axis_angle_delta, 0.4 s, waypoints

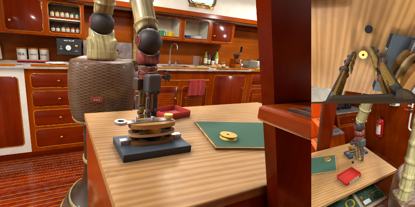R 551 228 27, 0 0 -100, 85 53 0, 40. Base. Camera 1246 190 285, -96 10 -25, 9 99 6

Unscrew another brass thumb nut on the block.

position: 1.2 0.7 8.3; rotation: 0.00 -0.01 -1.00 18.7
base: 0.0 0.0 0.0
